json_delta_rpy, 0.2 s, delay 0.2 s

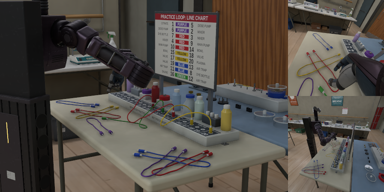R 338 -131 138, -32 27 -91, 87 46 -17, 14, tips 13 21 104, 13 58 105, 5 37 62, -8 34 55, -18 33 50. Base. Camera -1146 -1191 526, 84 49 -22, 50 -86 0

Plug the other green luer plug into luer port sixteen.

{"arm": {"position": {"x": -6.4, "y": 11.8, "z": 0.8}, "rotation": {"roll": -1.5, "pitch": -3.1, "yaw": 12.8}}}
